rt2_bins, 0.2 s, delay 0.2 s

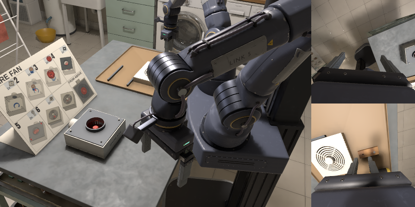R 272 -558 100, 0 1 -100, -47 -88 -1, 30. L 250 422 322, 0 0 -100, 70 -71 0, 110. Base. Camera 250 834 805, 4 -79 -61, -100 -8 4

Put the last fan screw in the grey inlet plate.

0 124 121 121 128 128 132 185 128 128 128 128 128 128 0 128 128 128
